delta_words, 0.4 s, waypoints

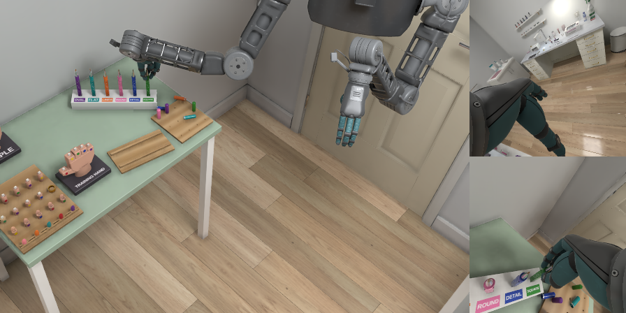R -217 1410 1568, -7 99 -8, 55 11 83, 6, tips 14 36 124, 24 58 125, 6 56 124, -10 43 56. L 392 1165 1124, 0 100 0, 19 0 98, 96, tips 15 12 123, 21 -106 124, 4 -106 125, -13 -107 122. Base. Camera 2301, 5 76 65, 100 -7 0

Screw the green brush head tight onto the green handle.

R near 1 ccw 3 open 5t500498500i500503500m500503500r500498500 L right 0 B500500500
